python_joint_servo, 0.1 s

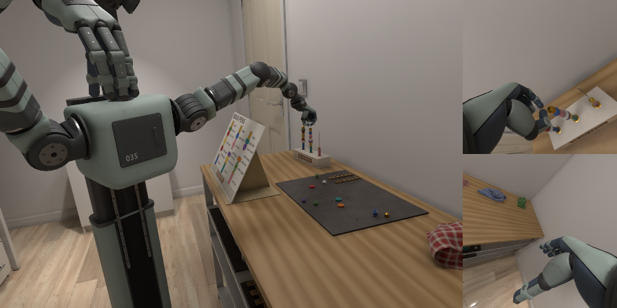R joints 158 27 53 78 75 -31 -44, 516 -220 467, 0 0 -100, 100 0 0, 81, tips 13 -10 103, 18 89 104, 3 90 105, -11 90 102. L joints 140 60 -99 56 -49 -7 31, 136 833 173, 0 0 -100, -25 -97 0, 0, tips 15 -30 90, 16 -48 92, 6 -37 62, -8 -34 55. Torso joints 731. Base. Camera 886 -377 482, -70 65 -28, 70 71 -9
right.servo_j([2.761, 0.467, 0.926, 1.355, 1.309, -0.549, -0.767])
right.gripper.move(0.081)
right.move_thumb(0.013, -0.010, 0.103)
right.move_index(0.018, 0.089, 0.104)
right.move_middle(0.003, 0.090, 0.105)
right.move_ring(-0.011, 0.090, 0.102)
left.servo_j([2.437, 1.050, -1.734, 0.982, -0.851, -0.129, 0.542])
left.gripper.move(0.000)
left.move_thumb(0.015, -0.030, 0.090)
left.move_index(0.016, -0.048, 0.092)
left.move_middle(0.006, -0.037, 0.062)
left.move_ring(-0.008, -0.034, 0.055)
torso.move(0.731)
base.move(0.000, 0.000, 0.000)

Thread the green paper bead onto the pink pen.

right.servo_j([2.760, 0.468, 0.926, 1.355, 1.308, -0.549, -0.768])
left.servo_j([2.419, 1.019, -1.723, 1.029, -0.851, -0.114, 0.534])
left.gripper.move(0.004)
left.move_thumb(0.015, -0.026, 0.091)
left.move_index(0.015, -0.052, 0.092)
